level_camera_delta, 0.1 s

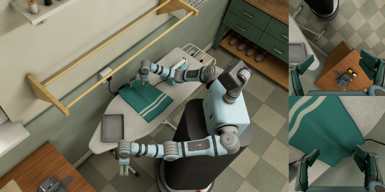R 75 1592 1129, -14 99 4, -99 -14 -6, 97. L -5 1494 521, 0 100 0, 4 0 -100, 120. Camera 2571, 6 84 54, 100 -7 0

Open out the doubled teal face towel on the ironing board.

R539509468507468502506 L500500500500500500500
